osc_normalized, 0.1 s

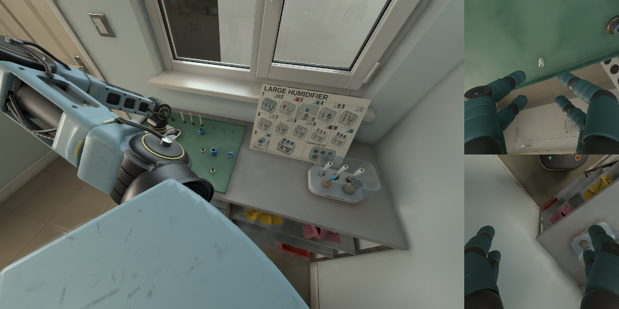R 432 -197 335, 0 0 -100, 0 100 0, 112, tips 19 -66 131, 19 66 131, -19 66 131, -19 -66 131. L 72 560 76, -37 -7 -93, 18 -98 0, 39, tips 19 27 131, 19 -27 131, -19 -27 131, -19 27 131. Base. Head 54 52. Camera 96 62 605, 36 50 -79, 81 -59 0

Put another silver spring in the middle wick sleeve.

[0.000, 0.000, 0.000, 0.000, 0.000, 0.000, -1.00, 0.000, 0.000, 0.000, 0.000, 0.000, 0.000, 0.000, 0.000, 0.000, 0.000, 0.000, 0.000, -0.016, -0.003, -0.027, 0.000, 0.000, 0.000, 0.36, 0.000, -0.018, 0.000, 0.000, 0.022, -0.001, 0.000, 0.016, 0.000, 0.000, -0.017, 0.001, 0.000, 0.000, 0.000, 0.000, 0.000]
